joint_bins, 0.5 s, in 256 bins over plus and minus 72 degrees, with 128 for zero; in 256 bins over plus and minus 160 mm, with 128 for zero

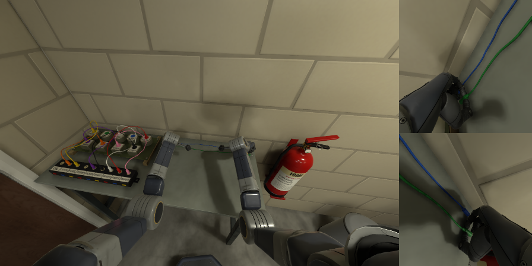R joints -3 33 6 68 -39 -71 14, 597 -335 -1, -15 -43 -89, 92 -38 3, 1, tips 18 34 105, 19 58 107, 7 43 71, -10 40 63, -21 39 57. L joints -16 48 6 43 -31 -51 -2, 714 140 -2, 14 43 -89, -97 24 -3, 1, tips 18 -34 105, 19 -57 107, 7 -43 72, -10 -40 64, -21 -39 58. Torso joints 604. Base. Camera 118 -7 624, 75 -6 -66, -8 -100 0

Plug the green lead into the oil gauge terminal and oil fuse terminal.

123 136 115 105 97 117 137 2 128 129 127 128 127 127 128 128 125 128 128 124 128 128 126 123 130 110 114 90 122 153 0 128 128 128 128 128 128 128 128 125 128 128 124 128 128 126 128 128 128 128
